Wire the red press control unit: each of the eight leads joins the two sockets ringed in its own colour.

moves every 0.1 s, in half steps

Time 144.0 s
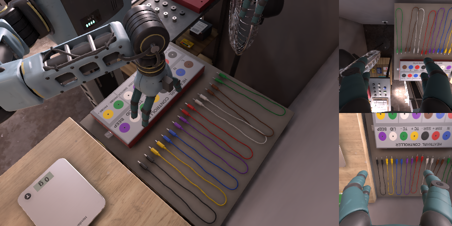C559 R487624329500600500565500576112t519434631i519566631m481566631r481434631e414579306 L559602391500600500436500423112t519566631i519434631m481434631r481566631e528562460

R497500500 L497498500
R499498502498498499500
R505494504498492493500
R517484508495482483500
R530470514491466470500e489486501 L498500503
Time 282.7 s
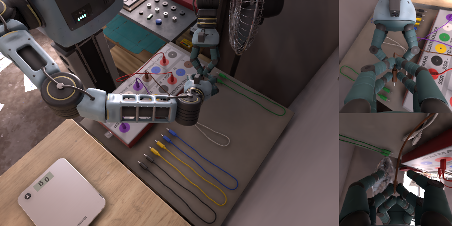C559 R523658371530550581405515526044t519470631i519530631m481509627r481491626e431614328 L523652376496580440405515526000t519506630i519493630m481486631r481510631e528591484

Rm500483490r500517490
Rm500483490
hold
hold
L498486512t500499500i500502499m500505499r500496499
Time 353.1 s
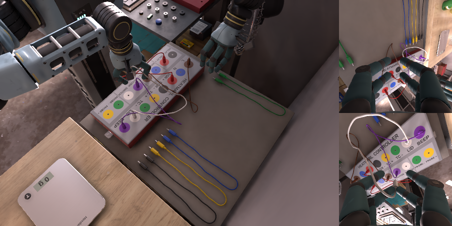C559 R463641365502600509404504473044t519470631i519530631m481508626r481492626e403583312 L528642372458583464439445443018t519517631i519483631m481483631r481517631e529586467

R421554506458482507500e512484507 L516504493541448558500
R456586503478490505500e520518501 L515506494541448558500
R479600501e522536498 L515506494539448560500
R492594501e523536500 L512506494539448560500
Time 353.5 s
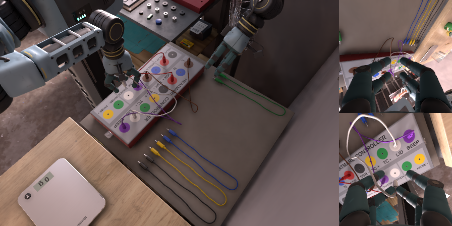C559 R456655365499600495406497467044t519470631i519530631m481508626r481492626e406583312 L530643371441574467480447417018t519517631i519483631m481483631r481517631e529589458

R496578502e517534498 L508504496539448560500
R496548502 L504502498539448560500
R496522502 L503502500541448558500
L503502500537452556500
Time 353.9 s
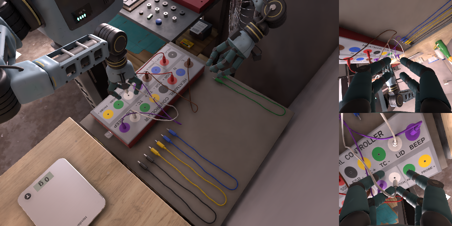C559 R456663365499600495406497467044t519470631i519530631m481508626r481492626e408588312 L531643370430561463518465408018t519517631i519483631m481483631r481517631e529594454

L502500501531458548500
L500500500521472532500
hold
hold
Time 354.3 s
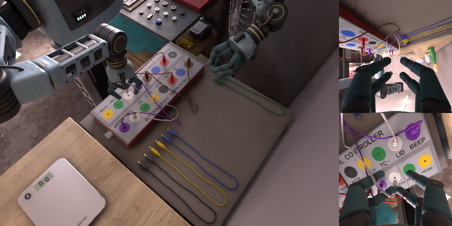C559 R456663365499600495406497467044t519470631i519530631m481508626r481492626e408588312 L532643370425550457541485410018t519517631i519483631m481483631r481517631e529597454

hold
L496498502500500500500
hold
hold
R499500502
hold
R499500502 L496498502
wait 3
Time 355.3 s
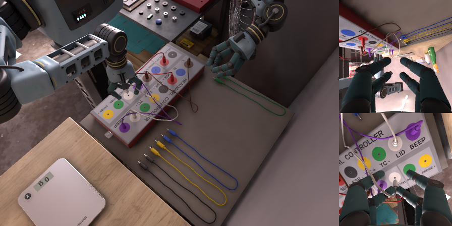C559 R456663365499600495406497467044t519470631i519530631m481508626r481492626e408588312 L531643370425550457541485410018t519517631i519483631m481483631r481517631e529597455

R500504500498498499500
R500510500
R500512500
R500512500
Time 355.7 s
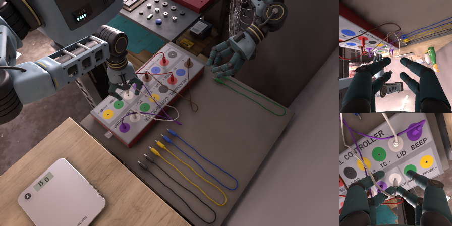C559 R456664365499600495406498466044t519470631i519530631m481508626r481492626e409589312 L531643370425550457541485410018t519517631i519483631m481483631r481517631e529597455

R499510502
R499510502
hold
hold
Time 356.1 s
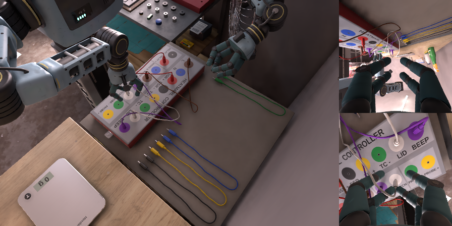C559 R456666365499600495406498466044t519470631i519530631m481508626r481492626e409589312 L531643370425550457541485410018t519517631i519483631m481483631r481517631e529597455

hold
R497508500
R497514500
R497520500
R497524500
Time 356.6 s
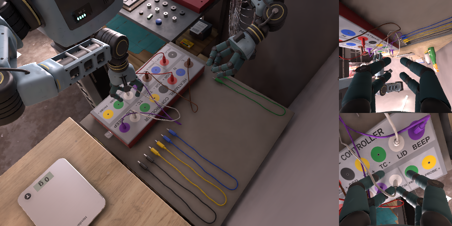C559 R456667365499600495406498466044t519470631i519530631m481508626r481492626e409590312 L531643370425550457541485410018t519517631i519483631m481483631r481517631e529597455

R497526500
R497526500
R496524499
hold
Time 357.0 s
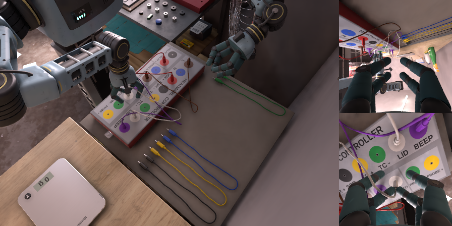C559 R456669366499600495406498466044t519470631i519530631m481509625r481492625e410591312 L531643370425550457541485410018t519517631i519483631m481483631r481517631e529597455

R497514500
R497514500
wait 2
R497508500
R497502500
R497498500
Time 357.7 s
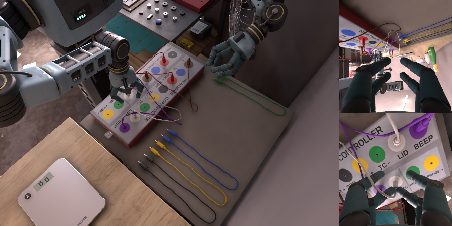C559 R456669365499600496406498466044t519470631i519530631m481509625r481492625e409591312 L531643370425550457541485410018t519517631i519483631m481483631r481517631e529597455

R497496500
hold
hold
hold
Rm500511500r500489500
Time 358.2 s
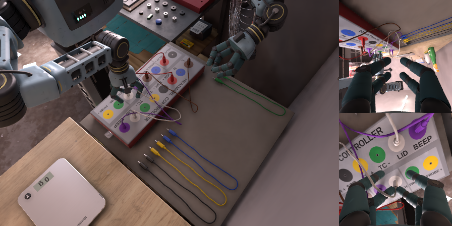C559 R456669365499600495406498466044t519470631i519530631m481508625r481492625e409591312 L531643370425550457541485410018t519517631i519483631m481483631r481517631e529597455

Rm500513501r500487501
Rm500518505r500482505
Rm500520504r500480504
Rm500520503r500480503
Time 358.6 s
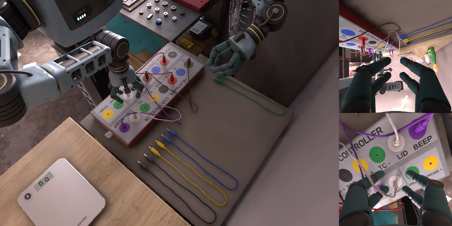C559 R456669365499600495406498466044t519470631i519530631m481525629r481475629e410591312 L531643370425550457541485410018t519517631i519483631m481483631r481517631e529597455

Rm500521501r500479501
Rm500516501r500484501
Rm500511501r500489501
Rm500506501r500494501
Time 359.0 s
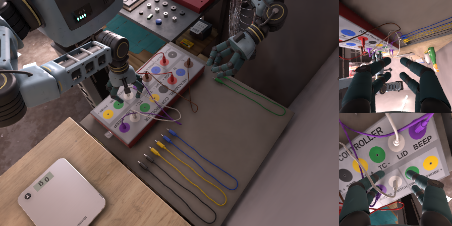C559 R456669365499600495406498466044t519470631i519530631m481545630r481455631e410591312 L531643370425550457541485410018t519517631i519483631m481483631r481517631e529597455

hold
Rr500498500
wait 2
R497472500t500487500i500513500m500495500r500505500
R497442500
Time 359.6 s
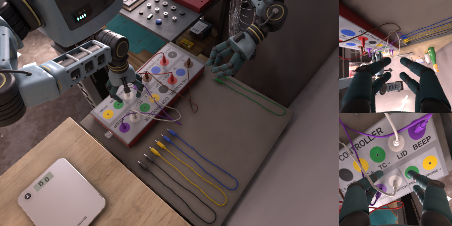C559 R456668365499600495406498466048t519468631i519532631m481548631r481452631e409591312 L531643370425550457541485410018t519517631i519483631m481483631r481517631e529597455

R499402502r500505500
R502380497e476440504
R521380483498494499500e479442507
R543402465497486498500m500499500e488460506
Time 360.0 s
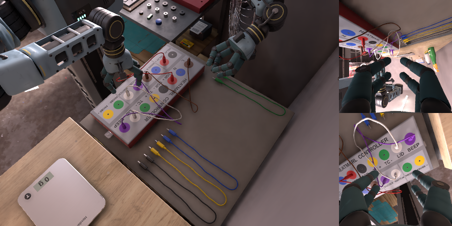C559 R458648364500600494407498464069t519458631i519543631m481544631r481457631e406582313 L531643370425550457541485410018t519517631i519483631m481483631r481517631e529597455

R572450442495476496500e505488504
R591500424494470495500e520512503
R603536413491466493500e530526504
R605552410491464493500e536530506
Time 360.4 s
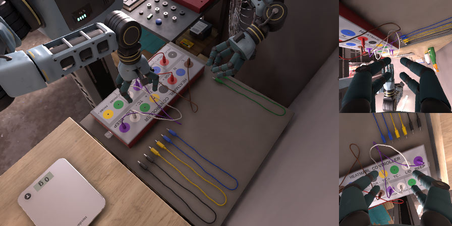C559 R473648352504600492414499449069t519457631i519543631m481543631r481457631e408582313 L531643370425550457541485410018t519517631i519483631m481483631r481517631e529597455

R607556411490464490500
R607558411490464490500
R605560410490464490500
R604558412490464490500
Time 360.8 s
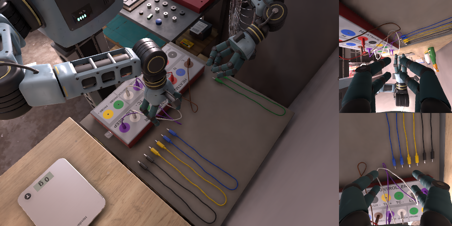C559 R489656339509599489424500435069t519457631i519543631m481543631r481457631e415588315 L531643370425550457541485410018t519517631i519483631m481483631r481517631e529597455

R592552420490466490500
R575544435492472491500
R549528458493482492500
hold
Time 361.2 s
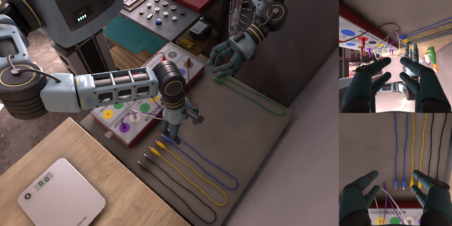C559 R504664327515598488437500423069t519457631i519543631m481543631r481457631e421593318 L531643370425550457541485410018t519517631i519483631m481483631r481517631e529597455

hold
R498502499
hold
hold
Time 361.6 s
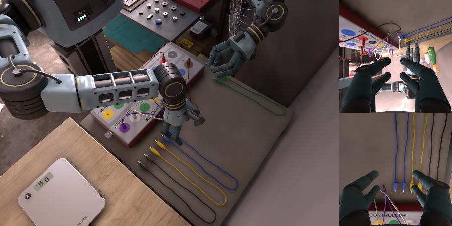C559 R504664327516598487437500422069t519457631i519543631m481543631r481457631e422594318 L531643370425550457541485410018t519517631i519483631m481483631r481517631e529597455

hold
R499508502t500506500i500494500m500494500r500506500
R499518502t500512500i500488500m500488500r500512500
R499528502t500512500i500488500m500488500r500512500
R497534500t500512500i500488500m500488500r500512500
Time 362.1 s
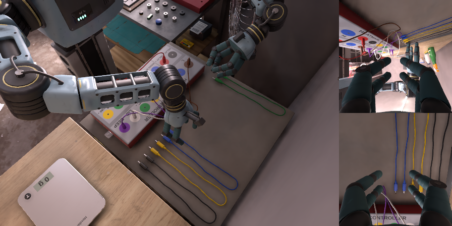C559 R504666327516598487437500422054t519465631i519536631m481536631r481464631e422595318 L531643370425550457541485410018t519517631i519483631m481483631r481517631e529597455

R497538500500498500500t500512500i500488500m500488500r500512500
R497540500t500512500i500488500m500488500r500512500
R497540500t500505500i500489500m500489500r500511500
R497540500t500505500i500495500m500495500r500505500
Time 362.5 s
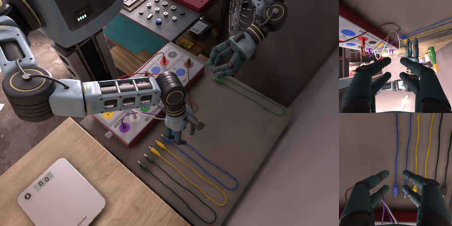C559 R504672327516598487438500422026t519480631i519522631m481523631r481477631e423598319 L531643370425550457541485410018t519517631i519483631m481483631r481517631e529597455

R498536503t500502500
R499530502t500508497i500490496m500490496r500510496
Rt500501500i500498500m500499500r500501500
R497508500t500506498i500490497m500491497r500509497
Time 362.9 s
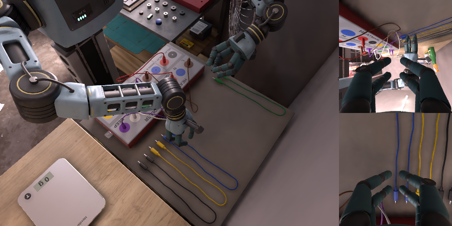C559 R504678327516598487438500422013t519485630i519515630m481515630r481485630e424601319 L531643370425550457541485410018t519517631i519483631m481483631r481517631e529597455

Rt500497501i500503501m500502501r500497501
Rm500502501
Ri500505502m500504502r500496502
hold
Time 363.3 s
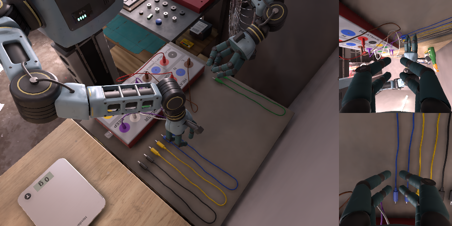C559 R504679327516598487438500422015t519484630i519515630m481515630r481484630e424601319 L531643370425550457541485410018t519517631i519483631m481483631r481517631e529597455

R497506500
R497518500500502500500
R492522507
R482518513
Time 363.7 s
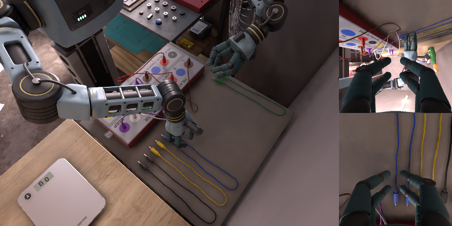C559 R504682327516598487437500422018t519483631i519517631m481517631r481483631e424602320 L531643370425550457541485410018t519517631i519483631m481483631r481517631e529597455

R474510520
R468504523
R471502523
R478508518
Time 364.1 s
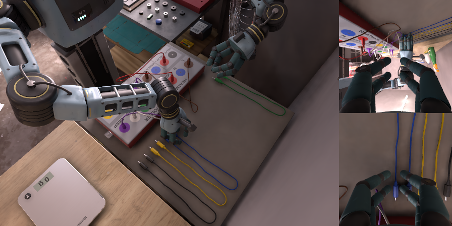C559 R500683331517598487437500422018t519483631i519517631m481517631r481483631e422602318 L531643370425550457541485410018t519517631i519483631m481483631r481517631e529597455

R487510510
hold
hold
hold
Rt500504500i500494499m500496500r500505500 L497498500t500511500i500488500m500489500r500511500
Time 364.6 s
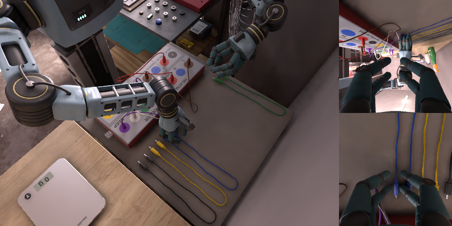C559 R499683331516598487437500422018t519483631i519517631m481517631r481483631e421602318 L531643370425550457541485410018t519517631i519483631m481482631r481517631e529597455

R496508502i500494499 Lt500523500i500476500m500477500r500523500
Rt500504500i500495500m500495500 Lt500531500i500468500m500469500r500532500
Rt500504500i500496500m500495500r500505500 Li500476499
Rt500504500i500496500m500495500r500505500 Lm500485499
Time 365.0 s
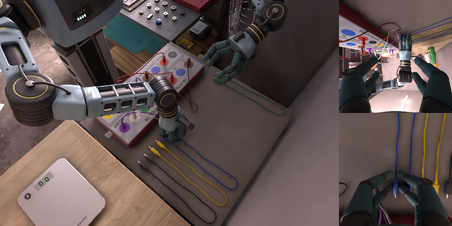C559 R499683332516598487437500422008t519488631i519511631m481515631r481486631e421602318 L531643370425550457541485410075t519546632i519455632m481456632r481545632e529597455

Rt500504500i500495500m500495500r500505500 Lr500506499
Rt500504501m500494500r500506500
Rt500504500i500496500m500496499r500501499
Rt500505500i500495500m500499499r500501499
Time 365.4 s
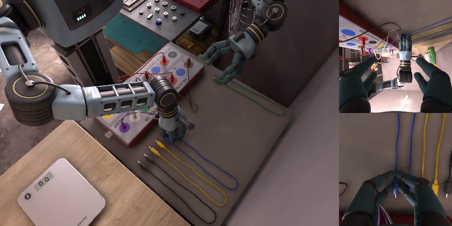C559 R499683332516598487437500422000t519493631i519507631m481514632r481487632e421602318 L531643370425550457541485410084t519550631i519450631m481450631r481550631e529597455

Rt500506500i500495500
R497510500i500494500
R497508500t500503499i500496499m500498500r500502500
R496500499t500507497i500490496m500491498r500508498e506494502
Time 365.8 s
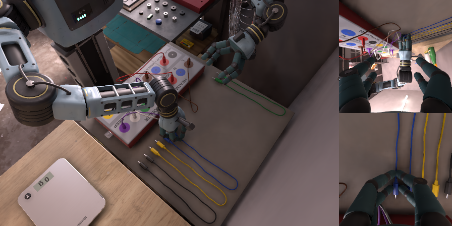C559 R499683332516598487437500422000t519494633i519507633m481514631r481488631e421602318 L531643370425550457541485410084t519550631i519450631m481450631r481551631e529597455

R498490499t500510495i500484492m500486495r500514495
R505474494t500513493i500480489m500482492r500518492
R514456488498498499500t500513493i500480489
R522432492496486492500
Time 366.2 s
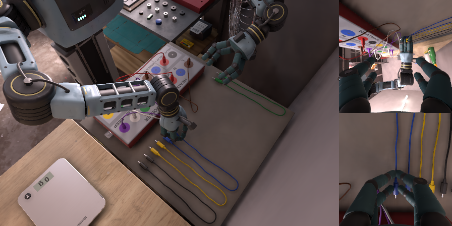C559 R500679330516598487438500422000t519495632i519506632m481512631r481490631e421600318 L531643370425550457541485410084t519550631i519450631m481450631r481551631e529597455

R526418500493472487500
R522416517490452477500m500483493
R512426536488438470500t500506497i500490495m500492497r500508497
R504440549486428466500t500504498i500493496m500495498r500505498
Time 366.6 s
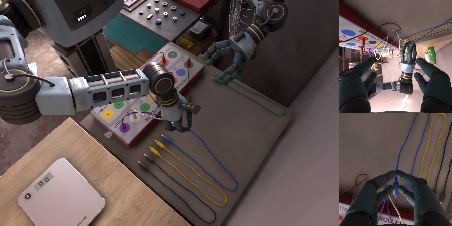C559 R504667333529595488456502410000t519495632i519506632m481512631r481489631e417594316 L531643370425550457541485410084t519550631i519450631m481450631r481551631e529597455

R499448556485426465500t500504498
R494454559485424465500t500504498m500494498
R491456559485424465500i500493497 L496500499
R489458558486424463500t500503498 L482508488
